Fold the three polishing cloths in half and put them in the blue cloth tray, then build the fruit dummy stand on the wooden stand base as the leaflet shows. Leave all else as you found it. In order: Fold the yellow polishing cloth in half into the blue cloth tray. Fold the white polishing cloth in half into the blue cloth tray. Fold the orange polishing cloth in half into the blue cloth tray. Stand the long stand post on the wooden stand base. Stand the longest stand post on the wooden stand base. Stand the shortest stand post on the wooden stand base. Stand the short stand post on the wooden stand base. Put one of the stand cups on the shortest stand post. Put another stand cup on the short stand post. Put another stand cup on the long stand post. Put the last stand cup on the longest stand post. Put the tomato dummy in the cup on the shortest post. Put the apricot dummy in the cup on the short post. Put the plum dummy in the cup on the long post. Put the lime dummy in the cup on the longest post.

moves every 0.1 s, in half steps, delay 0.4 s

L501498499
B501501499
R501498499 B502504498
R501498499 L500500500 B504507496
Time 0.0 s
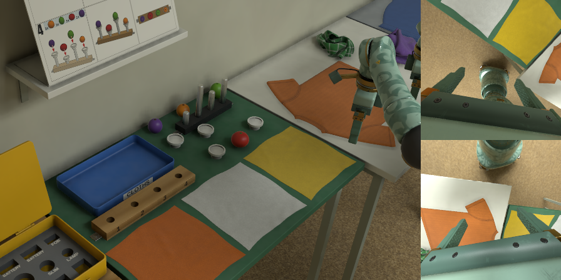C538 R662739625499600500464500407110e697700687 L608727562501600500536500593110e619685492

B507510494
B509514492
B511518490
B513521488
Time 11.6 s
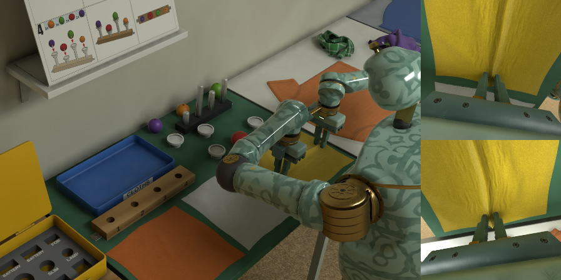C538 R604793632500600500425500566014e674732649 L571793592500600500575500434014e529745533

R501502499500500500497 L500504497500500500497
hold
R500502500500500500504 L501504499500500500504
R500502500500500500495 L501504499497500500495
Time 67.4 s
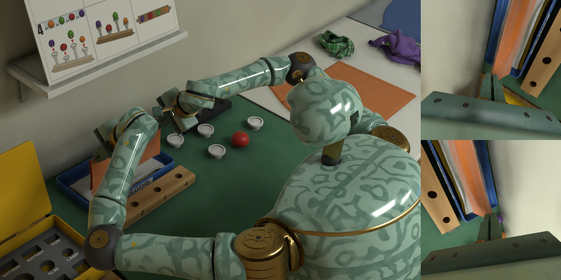C538 R477750588451576543443435550002e570706596 L444750550451576543557565450003e462736460

R467518535 L464520532
R468522531503500503500 L467524529
R473524527 L472524525
R476522521 L475524520
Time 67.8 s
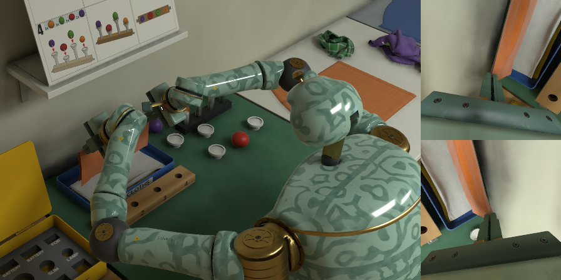C538 R469752598448572546446431548002e567710594 L436752560448573545555569452003e464738467

R481518517 L478520514
R490512509 L488512508
L496504501
hold
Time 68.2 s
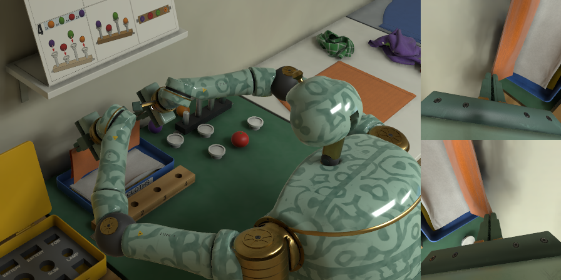C538 R462756605447571547447429546002e563715591 L429756567447571547554570453003e466739472

hold
hold
hold
hold
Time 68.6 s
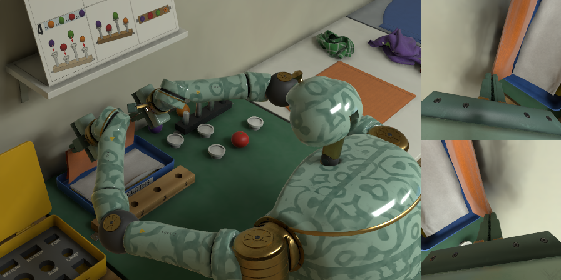C538 R459759607447570547447429546002e560717590 L426759569447571547554570453003e467740474

hold
hold
hold
hold
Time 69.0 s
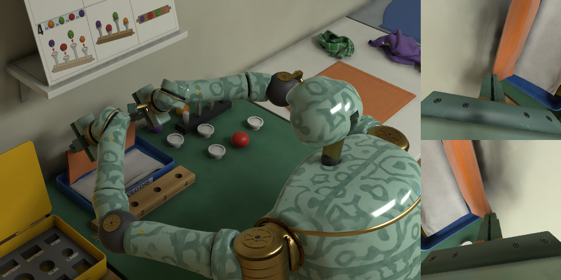C538 R459759607447571547447429546002e560717590 L426759569447571547554571454003e467740474

hold
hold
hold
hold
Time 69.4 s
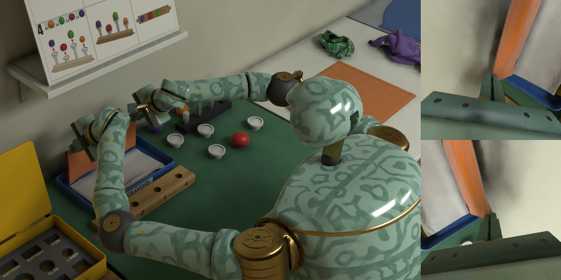C538 R459759607447571547447429547002e560717590 L426759569447571547554571454003e467740474

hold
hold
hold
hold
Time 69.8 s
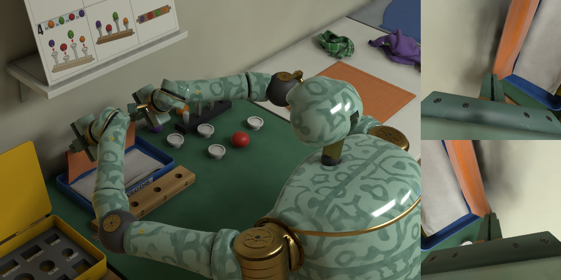C538 R459759607447571547447429547002e560717590 L426759569447571547554571454003e467740474

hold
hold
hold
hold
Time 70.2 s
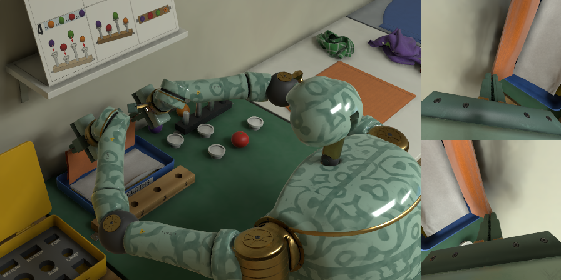C538 R459759607447571547447429547002e560717590 L426759569447571547554571454003e467740474

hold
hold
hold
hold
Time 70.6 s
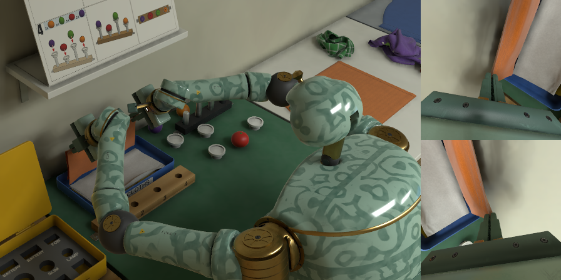C538 R459759607447571547447429547002e560717590 L426759569447571547554571454003e467740474

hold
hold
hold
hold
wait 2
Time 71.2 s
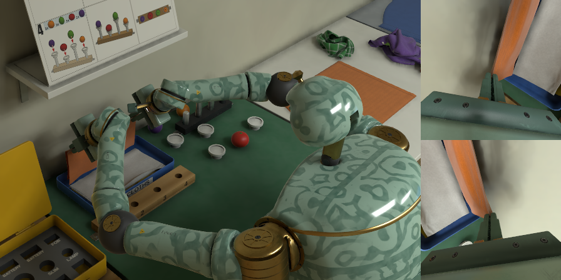C538 R459759607447571547447429547002e560717590 L426759569447571547554571454003e467740474

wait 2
R503508500 L500508497
R503516500 L500516497
R503522500 L500522497
R504524499 L502524496
R509528495499500499500 L506528492497500500500
R513528491497500497500 L511528488496500498500
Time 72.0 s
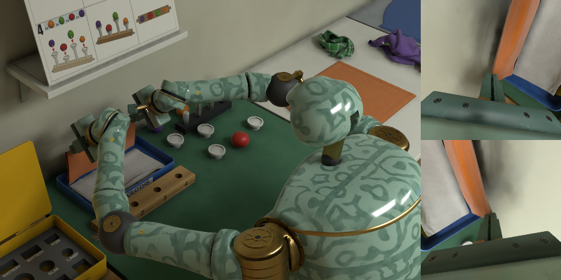C538 R459760607447571547447429547002e561718590 L426760569447571547554571454003e467740474

R516526488496500496500 L515526487496500496500
R518526487495500494500 L515526484495500494500
R519526486495502494500 L517526483495500494500
R521524484496502493500 L518526481495500494500
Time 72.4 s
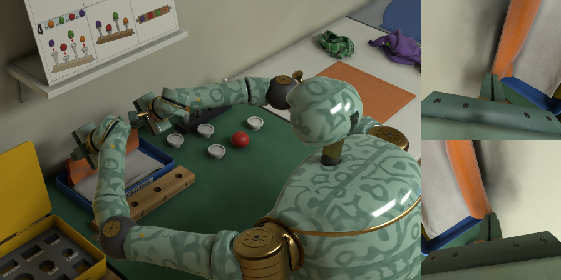C538 R460766606447571546447430547002e561720590 L427766568448572546554570453003e467743473

R522524483496500493500 L520524480493500495500
R522524483493500493500 L520524480492500494500
R524524482492500491500 L521522481493500493500
R524522482492500491500e505512506 L521522481492498491500
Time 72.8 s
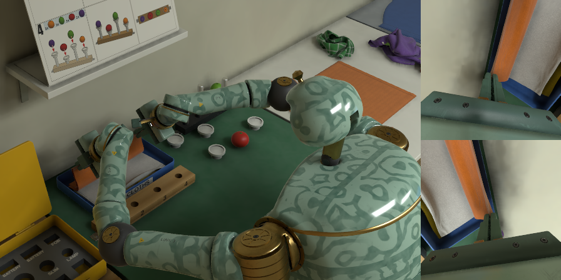C538 R463772603450575544444434550002e562722591 L430772565451575544557566451003e467745471

R525522480492500491500 L521522479491498492500
R525522480492502491500 L523522477491500492500
R525518480494500490500 L523520477492500491500
R524516479494500490500 L523516477492500491500
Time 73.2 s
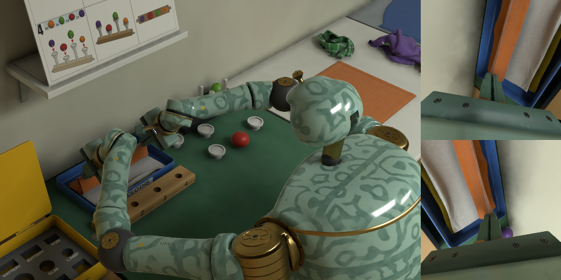C538 R468777600454579540440439552002e563723593 L434777561455579541560561448003e467748468

R525514480492500491500 L524514479492500491500
R524514482492500491500 L522512480492500491500
R521510484493500493500 L518510481493498493500
R515508487 L514508485
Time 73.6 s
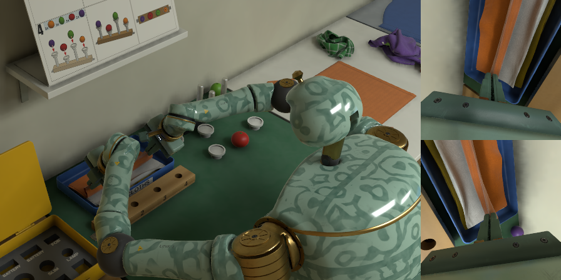C538 R472781596459584536437446555002e564725594 L439781557460584536563554444003e467749466

R510504494499502496500 L508504491496500498500
R506500498
hold
R503498500500500500500
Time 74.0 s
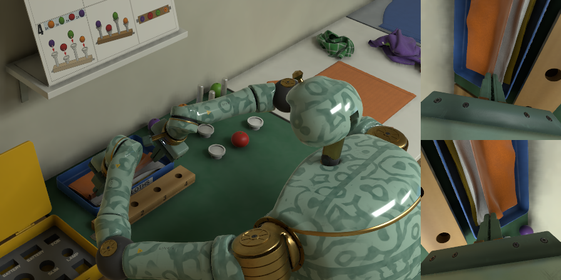C538 R476784592463588531434452558002e566725595 L443784553464588532566548442003e466750465

hold
hold
hold
hold
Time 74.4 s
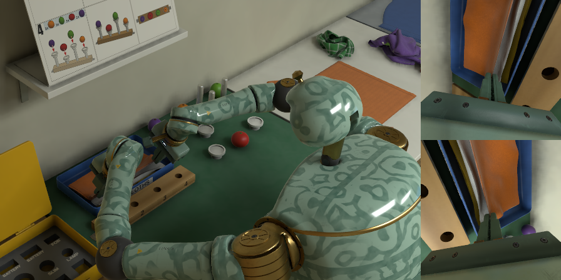C538 R477784591465588531434453558002e565725595 L444784553465588531566547442003e466750464

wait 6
R501498501497500497514 L499498499497500497513
R500496500495500494500 L500496500496500496500
L501494501497500497500
R500494497499500499504 L503494500499500499504
R503484497 L503486497
R506470495500500500505 L506470495500500500505
